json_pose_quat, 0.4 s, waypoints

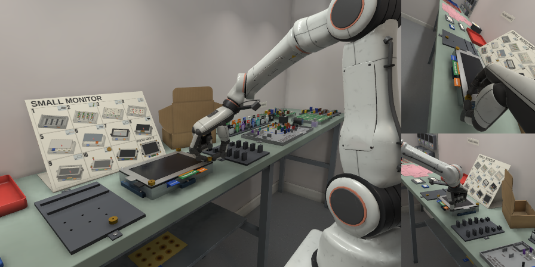R 522 -51 39, 1 4 -100, 55 83 4, 5, tips 23 48 154, 26 83 156, 9 64 89, -14 61 80, -31 60 72. Base. Camera 11 531 339, 66 -71 -25, -73 -68 -2
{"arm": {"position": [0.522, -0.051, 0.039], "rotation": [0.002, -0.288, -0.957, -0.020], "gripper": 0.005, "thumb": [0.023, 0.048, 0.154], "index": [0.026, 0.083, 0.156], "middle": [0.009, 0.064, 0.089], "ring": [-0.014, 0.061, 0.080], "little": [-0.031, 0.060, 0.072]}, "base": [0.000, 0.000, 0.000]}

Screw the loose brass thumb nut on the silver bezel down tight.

{"arm": {"position": [0.520, -0.052, 0.040], "rotation": [-0.012, -0.568, -0.823, -0.019], "gripper": 0.000, "thumb": [0.025, 0.053, 0.152], "index": [0.026, 0.079, 0.154], "ring": [-0.014, 0.061, 0.079], "little": [-0.031, 0.059, 0.072]}}
